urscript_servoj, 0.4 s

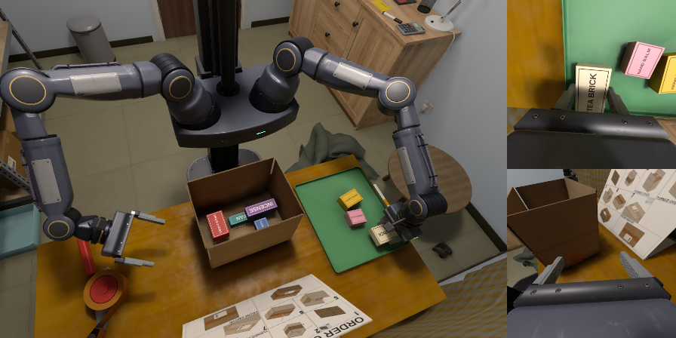R joints 70 53 34 85 21 62 52, 458 -359 155, 37 83 -42, 92 -40 0, 108. L joints 31 74 36 47 -60 68 -84, 631 361 57, 0 0 -100, -100 -1 0, 58. Torso joints 565. Base. Camera 741 -224 918, -47 23 -85, 34 94 7
servoj([1.2289, 0.9327, 0.5951, 1.4897, 0.3622, 1.0857, 0.9006]) # right
rq_move(5) # right
servoj([0.5339, 1.2908, 0.6368, 0.8184, -1.0400, 1.1920, -1.4680]) # left
rq_move(121) # left
set_torso([0.565])
set_base([0.000, 0.000, 0.0000])

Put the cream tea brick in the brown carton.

servoj([0.5060, 1.0973, 0.6948, 1.0657, -1.0258, 1.2549, -1.2936]) # left
rq_move(127) # left
set_base([0.000, 0.000, -0.0001])
